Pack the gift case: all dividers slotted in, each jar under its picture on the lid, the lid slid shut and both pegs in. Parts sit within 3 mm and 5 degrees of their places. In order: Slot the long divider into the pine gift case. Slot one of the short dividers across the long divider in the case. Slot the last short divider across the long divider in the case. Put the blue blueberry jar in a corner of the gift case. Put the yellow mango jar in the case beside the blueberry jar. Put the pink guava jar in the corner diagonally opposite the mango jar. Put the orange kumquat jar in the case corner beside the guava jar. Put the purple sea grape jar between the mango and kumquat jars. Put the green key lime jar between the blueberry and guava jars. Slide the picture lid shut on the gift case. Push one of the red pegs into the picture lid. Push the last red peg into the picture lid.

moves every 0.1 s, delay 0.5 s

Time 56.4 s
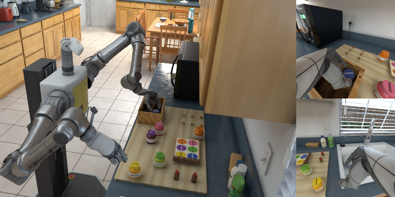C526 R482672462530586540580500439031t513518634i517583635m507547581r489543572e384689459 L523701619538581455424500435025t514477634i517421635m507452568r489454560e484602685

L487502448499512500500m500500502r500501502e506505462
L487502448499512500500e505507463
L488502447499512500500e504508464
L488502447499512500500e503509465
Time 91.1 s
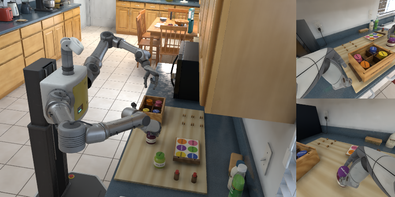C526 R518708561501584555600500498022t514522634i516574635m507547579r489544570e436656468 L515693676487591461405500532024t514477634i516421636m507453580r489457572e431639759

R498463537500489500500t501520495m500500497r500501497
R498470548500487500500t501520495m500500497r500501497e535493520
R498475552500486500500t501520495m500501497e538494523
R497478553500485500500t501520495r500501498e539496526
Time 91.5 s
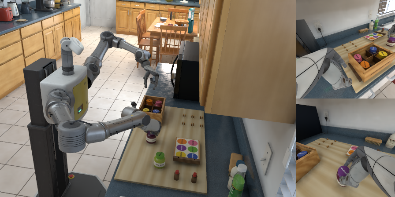C526 R518705561501584555600500498020t514524634i517574635m507547574r489544566e436655468 L515693676487591461405500532024t514477634i516421636m507453580r489457572e431639759

R497479553501485500500t501520495m500501498
R497482554501485500500t501520495m500501499r500501499
R497485556501485499500t501520495
R497491556501486499500t501520495
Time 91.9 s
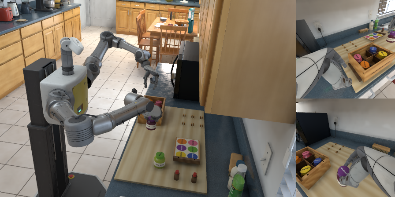C526 R517691575494584554599500511020t514524634i517574635m507547570r489545562e445651473 L515693676487591461405500532024t514477634i516421636m507453580r489457572e431639759

R497496556501486500500t501520495e537506542
R497500555501486500500t501520495e534506544
R497501552501487499500t502520495e530508543
R497500539501490499500t502520495
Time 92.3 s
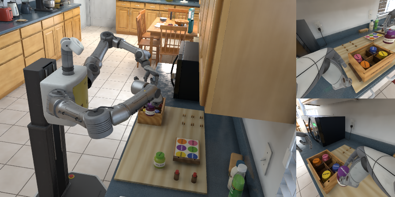C526 R515683597482584551595501533021t514524634i517574635m507548568r489546560e461649486 L515693677487591461405500532024t514477634i516421636m507453580r489457572e431639759

R498500525500494500500t502520495
R498499511t502520495
R498498502501500499500t502520495
R499498498501500499500t502520495
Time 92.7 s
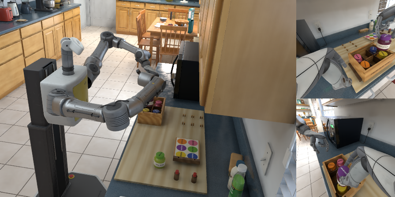C526 R514681622471584546585501552021t514524634i517574635m507549568r489546560e476651504 L515694677487591461405500532024t514477634i516421636m507453580r489457572e431639759

Rt502520495
Rt502520495
R499502499t502520495
R499514499t502520495
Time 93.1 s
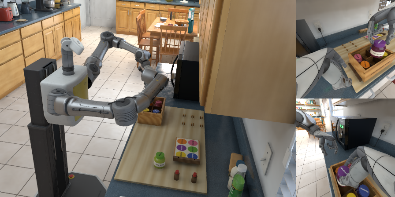C526 R512681634466584542579501561021t514524634i517574635m507549568r489546560e483653515 L515693677487591461405500532024t514477634i516421636m507453580r489457572e431639759

R499529499t502520495
R500539498t502520495
R499541499t502520495
R499534499t502520495
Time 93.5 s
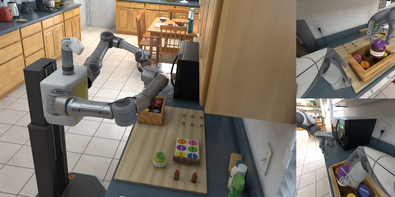C526 R513681634467584543579500561021t514524634i517574635m507549568r489546560e483653515 L515693677487591461405500532024t514477634i516421636m507453580r489457572e431639759

R498524499t502520495
R498517499t502520495
R498514499t501515497i501485496
R499508499t500505499i500495499
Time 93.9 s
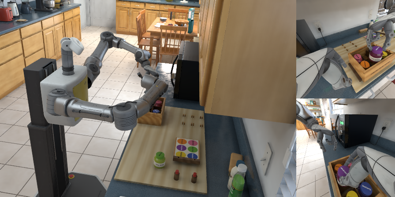C526 R513692634467584543579500561021t514524634i517574635m507549568r489546560e483659514 L515693677487591461405500532024t514477634i516421636m507453580r489457572e431639759

R499502499t500499500i501500500
Ri501501500
hold
Rt500499500i500501500
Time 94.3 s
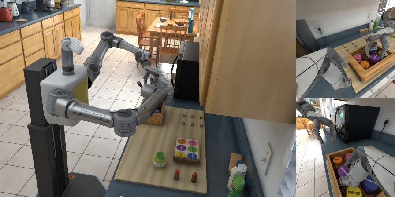C526 R513704634467584543579500561021t514524634i517574635m507549568r489546560e483667514 L515693677487591461405500532024t514477634i516421636m507453580r489457572e431639759

Rt500499500i500501500
Rt500499500i500501500
hold
Ri500501500m500500501r500499501
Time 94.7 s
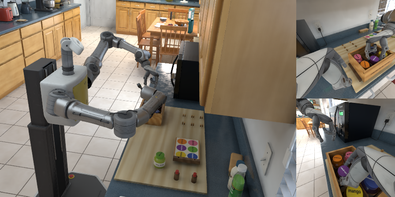C526 R513707634467584543579500561024t514522634i517576635m507549568r489546560e483668514 L515693677487591461405500532024t514477634i516421636m507453580r489457572e431639759

Rt500501500i499502500m500499506r500498505
Rr500499506
Rm500500506r500499506
Rm499500506r500499505
R498499498
Rm500500502
Rm500500501r500500501
